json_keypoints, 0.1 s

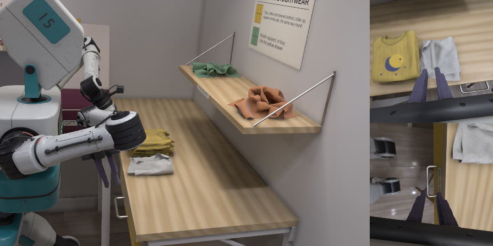R 313 -58 831, 29 -1 -96, 94 -16 29, 27. L 395 127 913, 57 0 -82, 0 -100 0, 20. Base. Camera 218 -1171 1504, 27 89 -36, 96 -26 9
{"right": {"points": [278.6, -57.1, 945.9, 290.9, -54.0, 824.3, 335.6, -61.7, 837.8]}, "left": {"points": [326.1, 127.3, 1011.9, 394.7, 107.6, 913.3, 394.8, 147.3, 913.5]}, "base": [0.0, 0.0, 0.000]}

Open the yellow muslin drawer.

{"right": {"points": [268.3, -54.0, 924.7, 282.6, -53.0, 803.2, 327.5, -56.2, 817.7]}, "left": {"points": [326.2, 127.2, 1011.9, 394.7, 107.5, 913.3, 394.9, 147.2, 913.5]}, "base": [-0.1, 0.0, 0.000]}
